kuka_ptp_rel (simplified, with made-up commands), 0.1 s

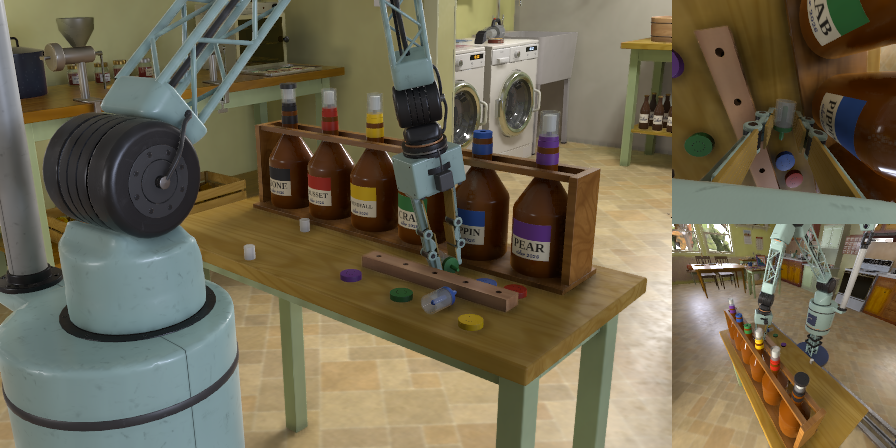R joints -6 45 117 -38 9 -27, 772 41 36, 19 -7 -98, 92 -34 21, 36. Torso joints 148. Camera -403 -779 586, 68 66 -32, 69 -73 -3

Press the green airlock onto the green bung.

PTP_REL {A1 0.30, A2 -1.20, A3 1.10, A4 0.59, A5 -1.47, A6 -0.10}
GRIP(0.0)
